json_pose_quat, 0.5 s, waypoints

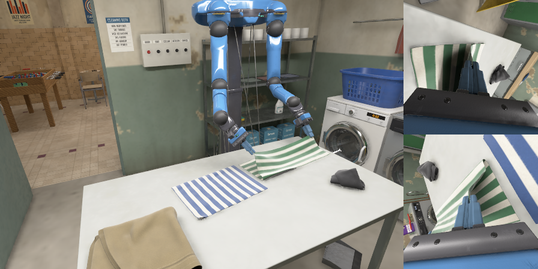R 647 -330 946, 55 48 -68, -19 -73 -66, 2. L 585 120 917, 68 6 -74, 73 10 68, 2. Base. Camera 1490 -947 1476, -85 36 -39, 40 92 -3
{"right": {"position": [0.647, -0.330, 0.946], "rotation": [0.317, -0.897, 0.191, -0.241], "gripper": 0.002}, "left": {"position": [0.585, 0.120, 0.917], "rotation": [0.251, 0.616, 0.699, 0.263], "gripper": 0.002}, "base": [0.000, 0.000, 0.000]}

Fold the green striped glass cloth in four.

{"right": {"position": [0.665, -0.329, 0.965], "rotation": [0.297, -0.904, 0.172, -0.254], "gripper": 0.000}, "left": {"position": [0.604, 0.124, 0.954], "rotation": [0.250, 0.623, 0.698, 0.248], "gripper": 0.000}}
